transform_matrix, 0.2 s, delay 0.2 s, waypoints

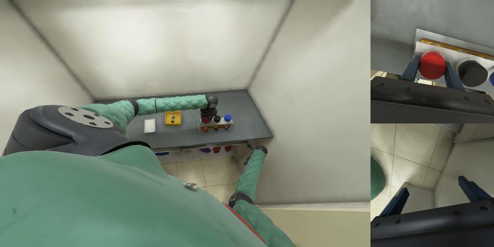R 732 -232 578, 0 0 -100, 95 -30 0, 110. L 671 219 906, 0 0 -100, 66 -75 0, 51. Base. Head 34 55. Camera 123 44 1677, 46 31 -83, 56 -83 0
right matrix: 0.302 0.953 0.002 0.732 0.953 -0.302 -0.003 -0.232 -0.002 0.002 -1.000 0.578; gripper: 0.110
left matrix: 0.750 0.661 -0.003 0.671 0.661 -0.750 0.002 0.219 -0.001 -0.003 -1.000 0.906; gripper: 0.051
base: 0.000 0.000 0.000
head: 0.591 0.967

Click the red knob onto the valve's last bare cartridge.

right matrix: 0.302 0.953 0.002 0.732 0.953 -0.302 -0.003 -0.232 -0.002 0.002 -1.000 0.577
left matrix: 0.744 0.668 -0.004 0.672 0.668 -0.744 0.002 0.218 -0.002 -0.004 -1.000 0.906; gripper: 0.072
